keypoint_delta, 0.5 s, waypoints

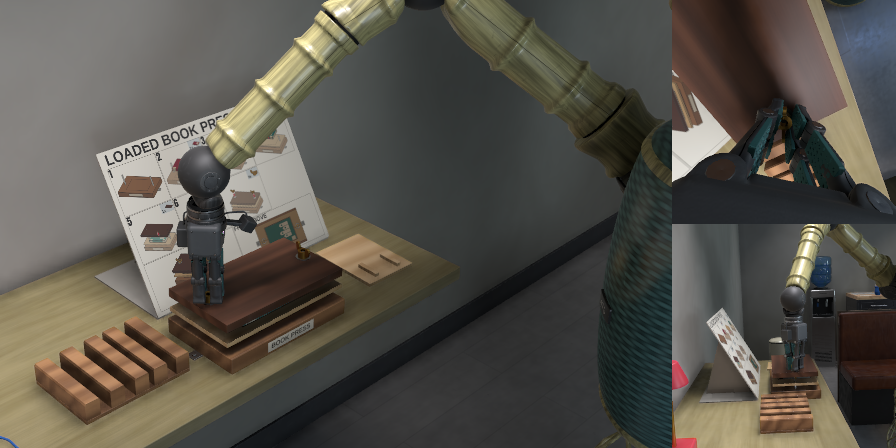R -198 1016 1581, 0 100 0, -2 0 -100, 15. Camera 1139, 1 49 87, 100 -3 0

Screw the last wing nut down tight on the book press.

R501499500517499474482499526
